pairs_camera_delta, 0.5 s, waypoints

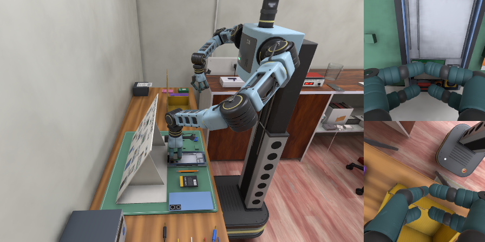R 122 -200 1311, 10 79 60, 55 46 -70, 0, tips 1 0 133, 19 13 106, -19 13 105, -19 -12 105. L -31 171 948, -2 84 54, 6 54 -84, 0, tips 19 6 109, 19 -7 108, -19 -13 109, -19 13 109. Base. Camera 676, 2 -84 -54

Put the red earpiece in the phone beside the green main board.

R: position x=+0 y=+0 z=+0 rotation rx=-0.1 ry=+0.0 rz=+0.0 thumb thumb_x=+0 thumb_y=+0 thumb_z=+0 index index_x=+0 index_y=+0 index_z=+0 middle middle_x=+0 middle_y=+1 middle_z=+0 ring ring_x=+0 ring_y=+1 ring_z=+0 | L: position x=+0 y=+5 z=+3 rotation rx=+0.1 ry=+0.0 rz=+0.0 thumb thumb_x=+0 thumb_y=+0 thumb_z=+0 index index_x=+0 index_y=+0 index_z=-1 middle middle_x=+0 middle_y=+3 middle_z=-2 ring ring_x=+0 ring_y=-3 ring_z=-2 | base forward=+0 left=+0 turn_left=+0.0
